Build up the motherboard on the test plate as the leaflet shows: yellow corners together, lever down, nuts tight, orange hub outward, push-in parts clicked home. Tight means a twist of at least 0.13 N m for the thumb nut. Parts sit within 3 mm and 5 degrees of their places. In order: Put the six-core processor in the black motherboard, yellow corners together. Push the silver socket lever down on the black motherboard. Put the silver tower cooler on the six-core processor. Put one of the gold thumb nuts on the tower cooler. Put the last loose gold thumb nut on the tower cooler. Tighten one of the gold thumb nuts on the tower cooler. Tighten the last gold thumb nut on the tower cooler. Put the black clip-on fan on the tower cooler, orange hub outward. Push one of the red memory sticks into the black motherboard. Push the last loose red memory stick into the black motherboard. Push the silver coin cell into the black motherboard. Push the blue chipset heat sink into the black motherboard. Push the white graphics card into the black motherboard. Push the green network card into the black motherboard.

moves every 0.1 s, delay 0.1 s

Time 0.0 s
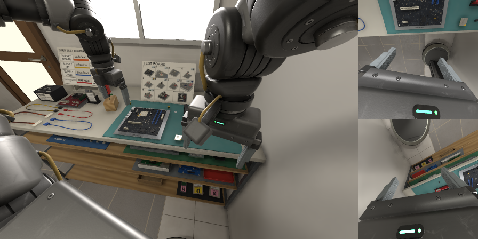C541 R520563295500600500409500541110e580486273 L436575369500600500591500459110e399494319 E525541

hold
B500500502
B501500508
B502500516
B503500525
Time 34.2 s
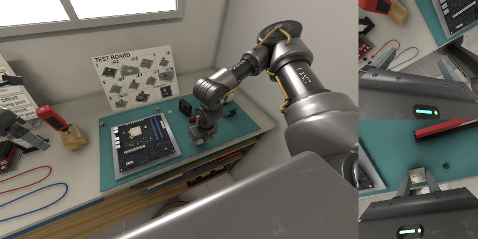C550 R526638330499600505592499538039e573540354 L397582300500600500591500459110e368497247 E480551

hold
hold
R500501500
R500502500
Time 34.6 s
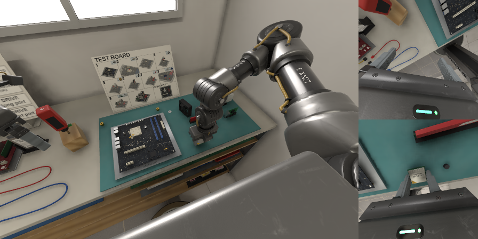C550 R526638330499600505592499538039e573540354 L397582300500600500591500459110e369497247 E480551

R500503500
R499503500
R499504500
R499504500
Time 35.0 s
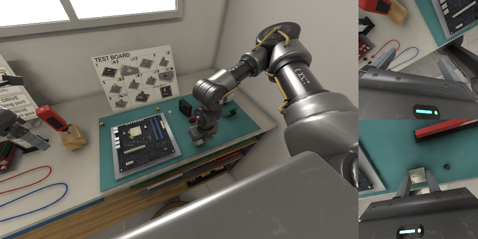C550 R526639330499600505592499538039e573541354 L397582300500600500591500459110e369497247 E480551

R500503500
hold
R500500500
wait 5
R500500500500500500514
R500500500500500500508
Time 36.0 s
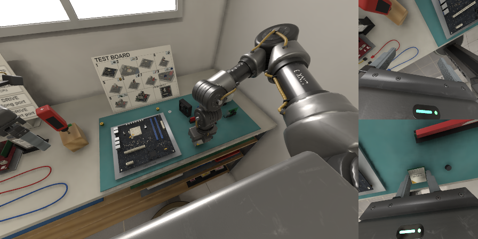C550 R526640330499600505592499538039e573541354 L397582300500600500591500459110e369497247 E480551

hold
hold
hold
R500498501499500500500
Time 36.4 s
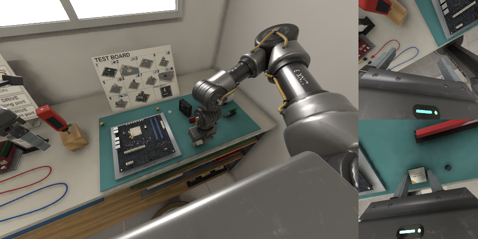C550 R526640330499600505592499538047e573541354 L397582300500600500591500459110e369497247 E480551

R500497501497500499500
R499496502496500499500
R499497501496500499500
hold
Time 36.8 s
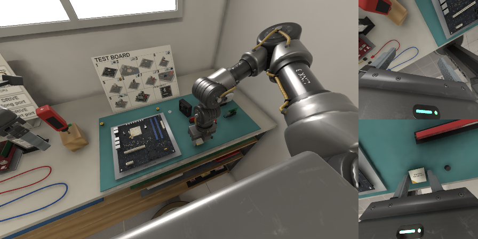C550 R526638331500600501592500538047e574541354 L397582300500600500591500459110e369497247 E480551

R500499500
R500499500
R500499500500500500485
hold
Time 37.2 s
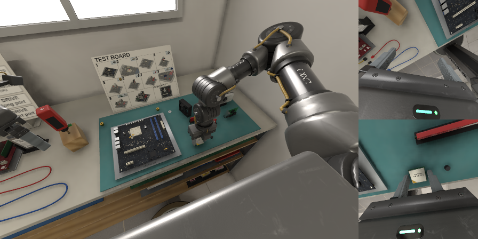C550 R526638331500600500592500538047e574540354 L397582300500600500591500459110e369497247 E480551

hold
hold
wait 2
R500493500500500500504
R497487500
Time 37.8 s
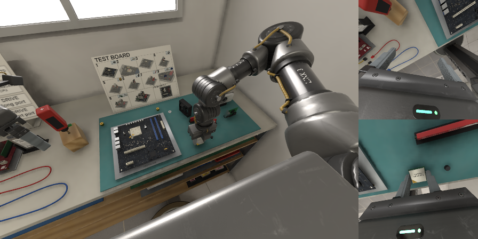C550 R526637331500600500592500538039e574540354 L397582300500600500591500459110e369497246 E480551

R482486503
R465489505
R446490509
R435490511501500500500
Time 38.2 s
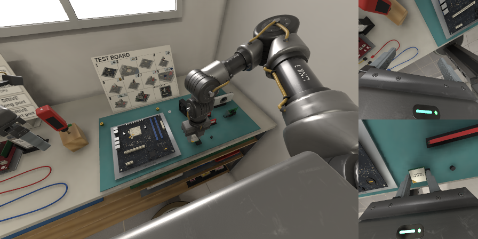C550 R514633333500600500592500538039e563536354 L397582300500600500591500459110e368497247 E480551

R430489512e439491495
R430489511e440491491
R430488511e441492487
R430489511
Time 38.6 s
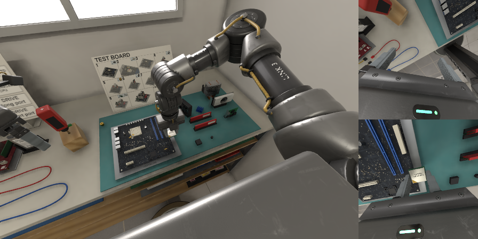C550 R486628337500600500592500538039e539533351 L397582300500600500591500459110e369497247 E480551

R430489512
R430491512
R433498511
R439506510
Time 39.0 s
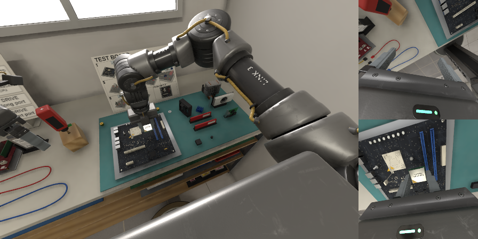C550 R458625342500600500592500538039e515533341 L397582300500600500591500459110e369497247 E480551

R460517507
R481523504
R497518502
R501508502
